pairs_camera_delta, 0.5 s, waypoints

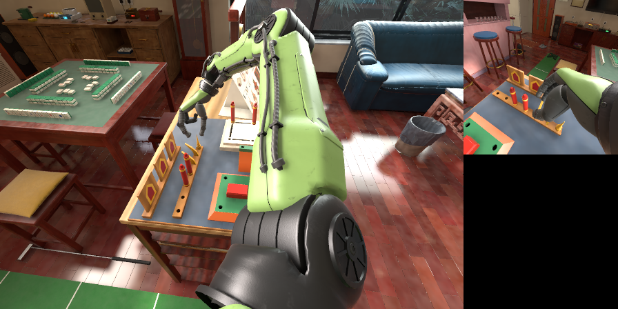R -124 -73 675, 7 93 35, -100 8 -1, 27, tips 15 25 125, 24 67 125, 6 68 125, -10 40 66. Base. Head -62 46. Camera 607, -1 -70 -72

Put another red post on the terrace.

position x=-33 y=+89 z=-53 rotation rx=+4.1 ry=-22.8 rz=-12.9 grip=+1 thumb thumb_x=+0 thumb_y=+0 thumb_z=+0 index index_x=+0 index_y=+0 index_z=+0 middle middle_x=+0 middle_y=+1 middle_z=+0 ring ring_x=+0 ring_y=+0 ring_z=+0 | base forward=+0 left=+0 turn_left=+0.0
